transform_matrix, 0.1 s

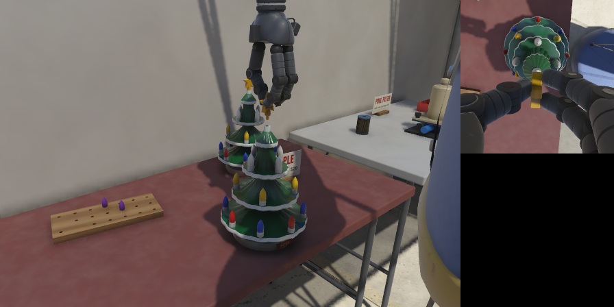R 544 -340 1096, -1 -1 -100, -95 32 1, 7, tips 0 -16 176, 15 13 178, -15 13 177. Base. Camera 157 336 1268, 55 -75 -37, -81 -59 0
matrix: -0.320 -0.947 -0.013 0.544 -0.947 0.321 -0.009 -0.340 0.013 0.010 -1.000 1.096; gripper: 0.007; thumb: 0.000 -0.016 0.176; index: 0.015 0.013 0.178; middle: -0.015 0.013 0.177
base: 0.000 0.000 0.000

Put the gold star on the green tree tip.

matrix: -0.321 -0.947 -0.009 0.543 -0.947 0.321 -0.007 -0.341 0.010 0.007 -1.000 1.086; gripper: 0.000; thumb: 0.000 -0.004 0.171; index: 0.015 0.005 0.175; middle: -0.015 0.004 0.174
